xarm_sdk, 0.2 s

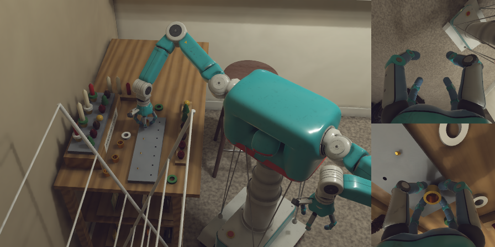R 259 -559 802, 1 1 -100, -71 -71 -1, 35, tips 0 -24 121, 23 0 121, 0 24 122, -24 0 122. L 306 337 964, -1 1 -100, 0 -100 -1, 70, tips 0 42 123, 41 0 123, 0 -41 123, -42 0 123. Base. Camera 1119 494 2100, -53 -49 -70, -67 74 0
right.set_servo_cartesian([259.3, -558.7, 802.0, -179.4, 0.1, -45.1])
right.set_gripper_position(233)
right.move_thumb(0.0, -24.0, 121.3)
right.move_index(22.6, 0.0, 121.4)
right.move_middle(0.0, 24.1, 121.8)
right.move_ring(-24.3, 0.0, 121.7)
left.set_servo_cartesian([305.8, 337.2, 963.6, -179.6, 0.3, 0.1])
left.set_gripper_position(470)
left.move_thumb(0.0, 41.7, 123.4)
left.move_index(41.5, 0.0, 123.1)
left.move_middle(0.0, -41.5, 123.1)
left.move_ring(-41.5, 0.0, 123.1)
base.move(0.0, 0.0, 0.0)

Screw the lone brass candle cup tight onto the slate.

right.set_servo_cartesian([259.0, -558.3, 801.8, -179.3, -0.4, -15.6])
right.set_gripper_position(313)
right.move_thumb(0.0, -30.4, 122.4)
right.move_index(29.2, 0.0, 122.4)
right.move_middle(0.0, 29.6, 122.8)
right.move_ring(-30.3, 0.0, 122.9)
left.set_gripper_position(474)
left.move_thumb(0.0, 42.1, 123.6)
left.move_index(42.0, 0.0, 123.1)
left.move_middle(0.0, -42.0, 123.1)
left.move_ring(-42.0, 0.0, 123.1)
